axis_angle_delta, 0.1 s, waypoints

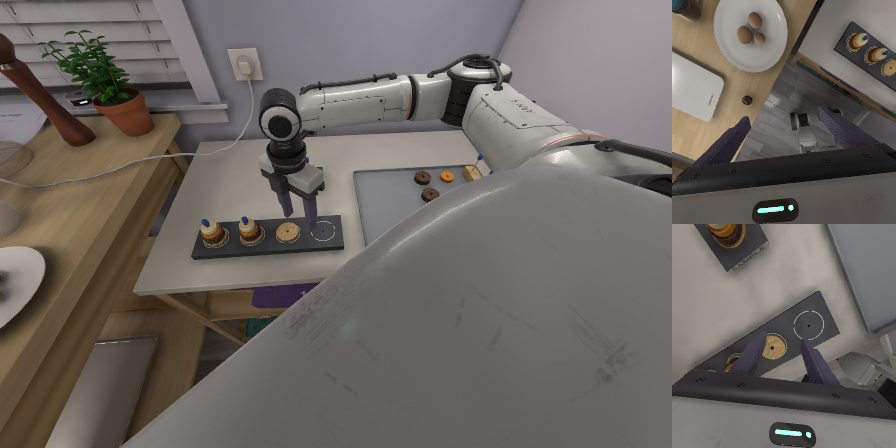R 448 -222 66, 0 0 -100, -98 -22 0, 64. L 428 242 316, 0 0 -100, 0 -100 0, 128. Base. Head -42 53. Camera 125 -49 514, 45 -40 -80, -67 -74 0

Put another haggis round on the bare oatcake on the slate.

right position: -3.0 -7.0 0.5; rotation: -0.06 0.27 0.96 0.8; gripper: 5.9
left position: 0.0 0.0 0.1; rotation: 0.74 -0.65 -0.15 0.1
base: 0.0 0.0 0.0
head: 0.1 0.0
